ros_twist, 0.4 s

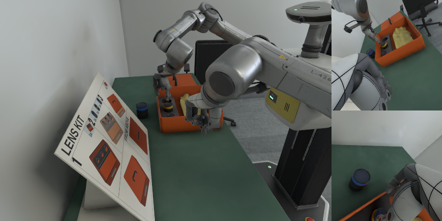R 648 -53 923, 0 0 -100, 49 -87 0, 33, tips 13 17 134, 17 85 135, 7 47 79, -11 43 71. L 561 305 973, 0 0 -100, -25 97 0, 0, tips 23 -48 87, 19 -51 134, 6 -47 81, -11 -44 72. Base. Camera 698 751 1300, -7 -87 -49, -99 10 -3

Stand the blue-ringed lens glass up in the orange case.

right_twist: {linear: {x: 0.125, y: -0.009, z: 0.028}, angular: {x: -0.01, y: -0.01, z: 0.68}}
right_gripper: {position: 0.039}
right_thumb: {thumb_x: -0.001, thumb_y: -0.007, thumb_z: 0.000}
right_index: {index_x: 0.000, index_y: 0.009, index_z: 0.000}
right_middle: {middle_x: 0.000, middle_y: 0.000, middle_z: 0.000}
right_ring: {ring_x: 0.000, ring_y: 0.000, ring_z: 0.000}
left_twist: {linear: {x: 0.000, y: 0.000, z: 0.000}, angular: {x: 0.00, y: 0.00, z: 0.00}}
left_gripper: {position: 0.000}
left_thumb: {thumb_x: 0.000, thumb_y: 0.000, thumb_z: 0.000}
left_index: {index_x: 0.000, index_y: 0.000, index_z: 0.000}
left_middle: {middle_x: 0.000, middle_y: 0.000, middle_z: 0.000}
left_ring: {ring_x: 0.000, ring_y: 0.000, ring_z: 0.000}
cmd_vel: {linear: {x: 0.000, y: 0.000}, angular: {z: 0.000}}
